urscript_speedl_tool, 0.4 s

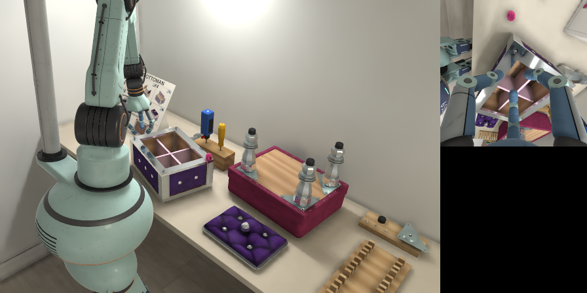R -267 715 1306, 10 100 -2, 79 -7 61, 42, tips 0 -29 146, 26 15 147, -25 14 147. Base. Camera 903, 3 51 86, 100 -6 0

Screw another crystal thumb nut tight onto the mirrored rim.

speedl(in_tool([0.138, -0.081, -0.015, -0.03, -0.05, -1.14]), a=5)
rq_move(180)
set_thumb([0.000, 0.000, 0.000])
set_index([0.000, 0.000, 0.000])
set_middle([0.000, 0.000, 0.000])
set_base([0.000, 0.000, 0.000])
